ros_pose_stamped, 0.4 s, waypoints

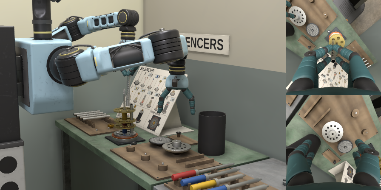R 498 -155 168, 0 0 -100, -76 65 0, 107, tips 19 -61 131, 19 62 131, -19 61 131, -19 -61 131. L 424 88 284, -4 -3 -100, -70 71 1, 0, tips 19 5 131, 19 -8 131, -19 -13 131, -19 13 131. Base. Camera -359 -1374 502, 50 85 -18, 86 -51 0
right_pose: {position: {x: 0.4984, y: -0.1554, z: 0.1683}, orientation: {x: 0.421, y: -0.907, z: -0.002, w: 0.000}}
right_gripper: {position: 0.1066}
right_thumb: {thumb_x: 0.0186, thumb_y: -0.0612, thumb_z: 0.1312}
right_index: {index_x: 0.0186, index_y: 0.0616, index_z: 0.1313}
right_middle: {middle_x: -0.0186, middle_y: 0.0611, middle_z: 0.1308}
right_ring: {ring_x: -0.0186, ring_y: -0.0610, ring_z: 0.1307}
left_pose: {position: {x: 0.4241, y: 0.0882, z: 0.2845}, orientation: {x: 0.381, y: -0.924, z: 0.007, w: 0.025}}
left_gripper: {position: 0.0000}
left_thumb: {thumb_x: 0.0187, thumb_y: 0.0053, thumb_z: 0.1307}
left_index: {index_x: 0.0186, index_y: -0.0077, index_z: 0.1305}
left_middle: {middle_x: -0.0186, middle_y: -0.0128, middle_z: 0.1313}
left_ring: {ring_x: -0.0186, ring_y: 0.0131, ring_z: 0.1314}
base: {forward: 0.0000, left: 0.0000, turn_left: 0.000}

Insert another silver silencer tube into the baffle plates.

right_pose: {position: {x: 0.4983, y: -0.1552, z: 0.1680}, orientation: {x: 0.420, y: -0.907, z: -0.003, w: 0.001}}
right_gripper: {position: 0.1064}
right_thumb: {thumb_x: 0.0186, thumb_y: -0.0610, thumb_z: 0.1314}
right_index: {index_x: 0.0186, index_y: 0.0615, index_z: 0.1313}
right_middle: {middle_x: -0.0186, middle_y: 0.0617, middle_z: 0.1307}
right_ring: {ring_x: -0.0186, ring_y: -0.0611, ring_z: 0.1307}
left_pose: {position: {x: 0.4225, y: 0.0868, z: 0.2641}, orientation: {x: 0.381, y: -0.924, z: 0.006, w: 0.024}}
left_thumb: {thumb_x: 0.0187, thumb_y: 0.0031, thumb_z: 0.1299}
left_index: {index_x: 0.0186, index_y: -0.0045, index_z: 0.1296}
left_middle: {middle_x: -0.0186, middle_y: -0.0066, middle_z: 0.1293}
left_ring: {ring_x: -0.0186, ring_y: 0.0081, ring_z: 0.1290}
base: {forward: 0.0001, left: -0.0004, turn_left: 0.000}
